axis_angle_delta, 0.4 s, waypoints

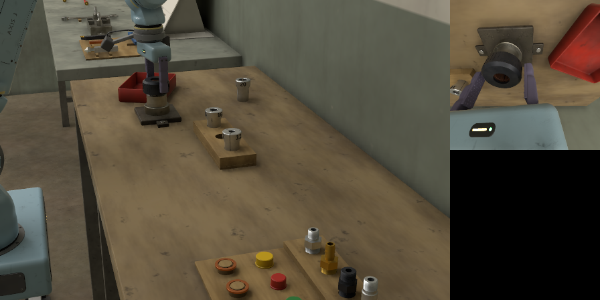R 446 241 80, 0 -1 -100, -17 99 -1, 72. Camera 202 -1179 489, 26 89 -38, 96 -28 -1

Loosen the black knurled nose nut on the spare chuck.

position: 2.8 -1.0 0.0; rotation: 0.00 -0.01 -1.00 52.7; gripper: 7.1
